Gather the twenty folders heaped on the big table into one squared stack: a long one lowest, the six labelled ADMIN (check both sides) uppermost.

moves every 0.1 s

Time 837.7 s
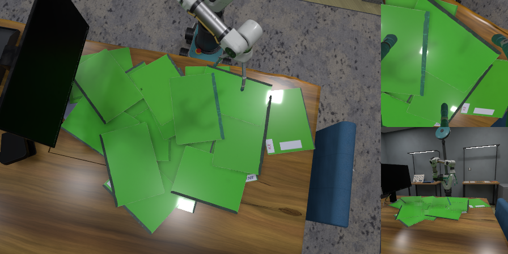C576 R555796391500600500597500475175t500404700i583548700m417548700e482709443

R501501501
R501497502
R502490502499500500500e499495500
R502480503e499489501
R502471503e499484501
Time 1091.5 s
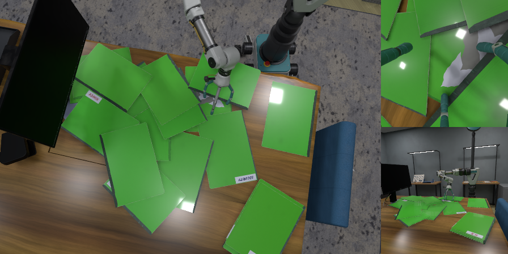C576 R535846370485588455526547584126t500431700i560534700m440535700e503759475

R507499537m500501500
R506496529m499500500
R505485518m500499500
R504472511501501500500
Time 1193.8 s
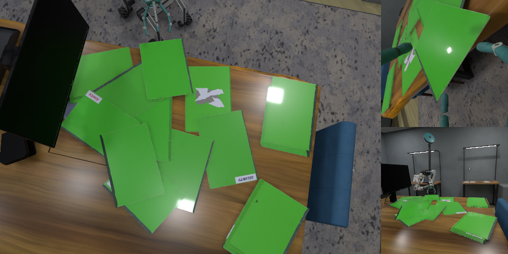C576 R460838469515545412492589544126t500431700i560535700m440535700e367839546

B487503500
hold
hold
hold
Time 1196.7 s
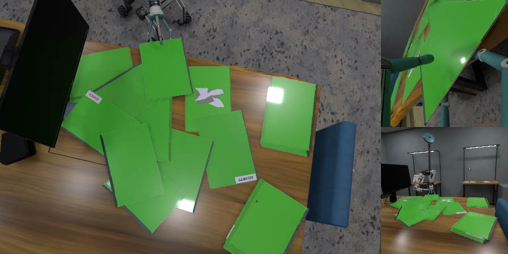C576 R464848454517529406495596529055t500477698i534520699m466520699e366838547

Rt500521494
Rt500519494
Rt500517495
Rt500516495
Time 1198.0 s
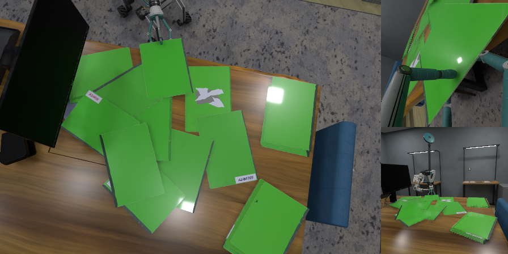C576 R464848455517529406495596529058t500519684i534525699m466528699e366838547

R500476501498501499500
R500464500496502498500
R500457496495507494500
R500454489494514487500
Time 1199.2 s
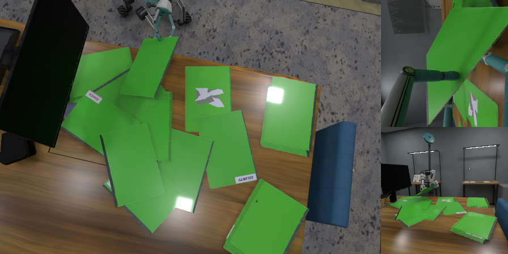C576 R461813440476515404558582498065t500524684i535532699m466531700e405842544

R500479487487517470500
R499480488486515470500
R499481489485514471500
R500482489484514471500
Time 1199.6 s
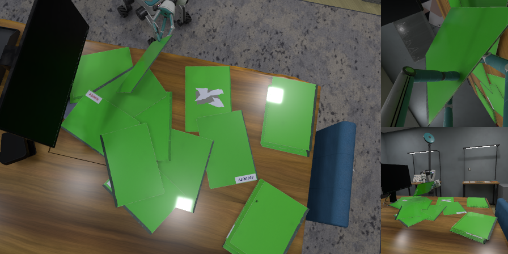C576 R460806436463512408580555475065t500524684i535532699m466531700e417840542

R500483489483513471500
R500483489482513471500
R499484490482512473500
R499485491484510477500
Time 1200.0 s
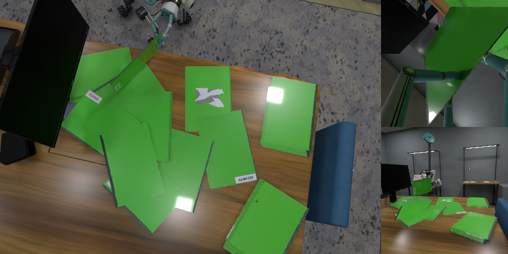C576 R459800432452509413587519454065t500524684i535531699m466531700e427835540

R500489494487507483500
R500493497492504490500
hold
hold
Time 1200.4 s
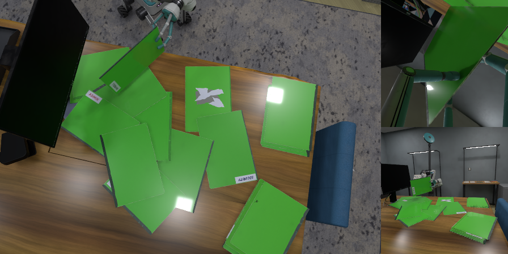C576 R458798430448507415585500447065t500524684i535531699m466531700e431833539

hold
hold
R502503499505500508500
R505507498511499516500
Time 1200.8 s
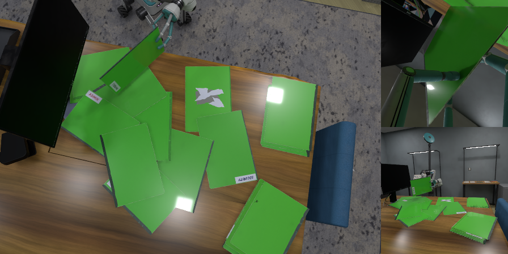C576 R459798430447507415585505448065t500524684i535531699m466531700e431833538

R507510496516498524500
R508512496519497528500
R508512495520497529500e501492490
R509513495521497530500
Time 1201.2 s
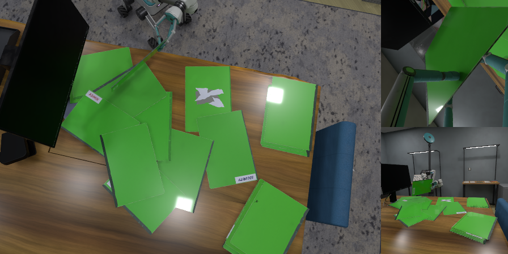C576 R461802428447510416579542455065t500524684i535532699m466531700e432831537

R509512495521496530500
R509513495521496530500
R509513495520496530500
R509513495520496530500
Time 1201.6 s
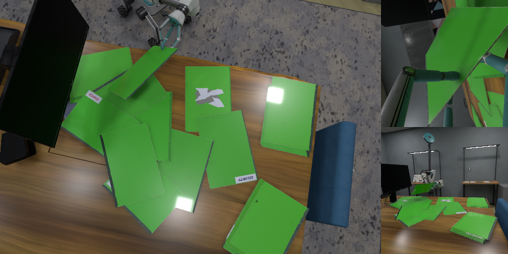C576 R465807426447512416559576473065t500524684i535532699m466531700e432829535

R509512495520496530500
R509512495521495529500
R509515495521495529500
R511517493521495528500
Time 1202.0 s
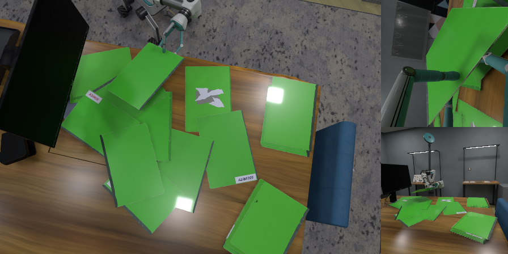C576 R468812423447514416530595497066t500524684i535532699m466531700e434827533

R517525489519495524500
R522531486516496518500
R523533486512498510500
R519528488507499504500
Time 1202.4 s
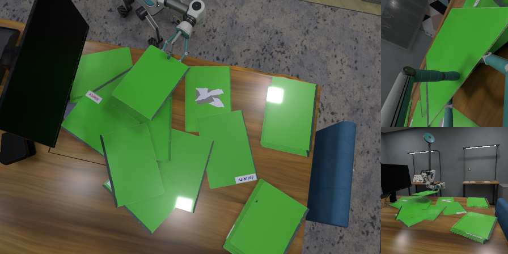C576 R474822419447519417511598515066t500524684i535532699m466531700e440822532

R513518493
hold
hold
hold
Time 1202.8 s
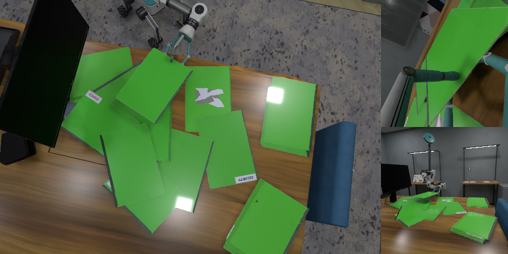C576 R477825417447520418511598517066t500524684i535532699m466531700e444819531

hold
hold
B503500500
B508499500
B513499500
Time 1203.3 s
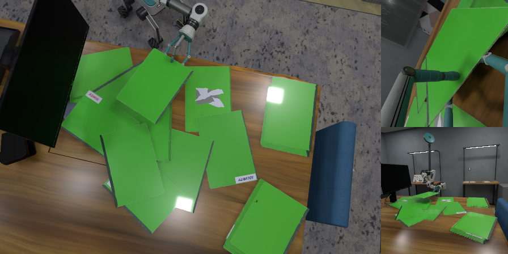C576 R478825416447520418511598517066t500524684i535532699m466531700e445820530

B519499500
B524499500
B529498501
B534497501
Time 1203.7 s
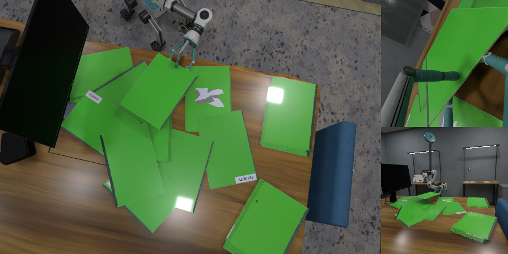C576 R484825408447520417511598517066t500524684i535532699m466531700e451820522

B540497500
B544497500
B548497501
B552497501
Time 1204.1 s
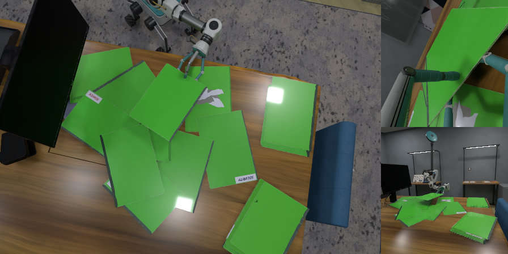C576 R496825393448521417511598517066t500524684i535532699m466531700e463820507

B556497501
B559496501
B562496501
B565496501
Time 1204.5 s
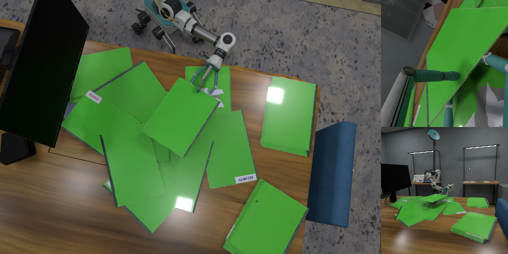C576 R513825373448521417511598517066t500524684i535532699m466531700e479820487

B567496501
B569495501
B571495501
B572495501
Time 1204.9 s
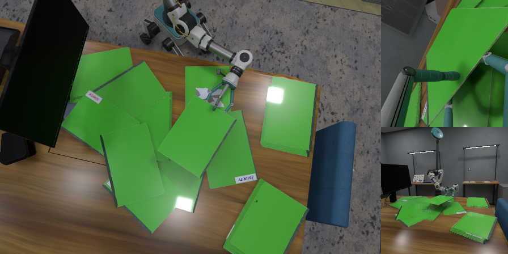C576 R533825349448521417511598517066t500524684i535532699m466531700e498820463

B573495501
B573495501
B573496501
B572496501
